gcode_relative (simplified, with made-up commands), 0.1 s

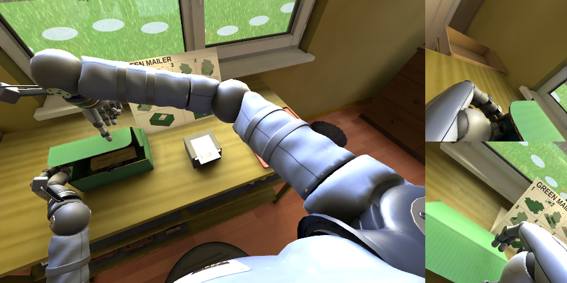R 532 138 231, -13 3 -99, 99 -1 -13, 55, tips 14 12 125, 23 82 125, 7 82 125, -10 40 66, -21 39 59. L 535 322 126, 95 -14 -27, -14 -99 3, 0, tips 16 -40 124, 21 -53 125, 5 -53 127, -12 -45 121, -28 -49 109. Base. Head -20 52. Camera 121 -26 588, 58 -21 -78, -34 -94 0

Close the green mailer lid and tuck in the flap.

T1 G91 G1 X0.9 Y20.4 Z-2.7 A-0.4 B0.6 C0.3 S55.4
T2 G91 G1 X0.0 Y0.0 Z0.0 A0.0 B0.0 C0.0 S0.3
T2 M100 (index) 0.0 -1.6 0.6
T2 M100 (little) 1.6 0.1 1.0
